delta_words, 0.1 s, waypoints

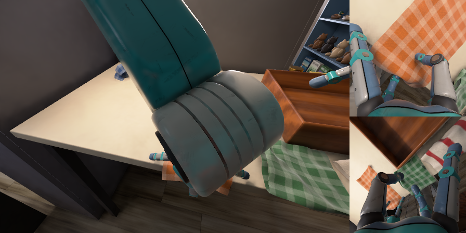R 310 108 172, 7 96 27, -25 28 -93, 26, tips 0 -20 123, 90 0 114, 0 20 123, -96 0 109. L 46 271 157, 9 92 39, 20 -40 89, 40, tips 0 28 123, 95 0 110, 0 -25 123, -95 0 110. Base. Head 14 40. Camera 280, 0 65 76, 100 0 0

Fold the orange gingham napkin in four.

R left 1 down 1 cw 1 close 1t500500500i503500497m500500500r501500501 L left 1 up 2 near 4 tipaway 0 close 17t500490500i502500499m500509500r498500499 B500500500 E499495
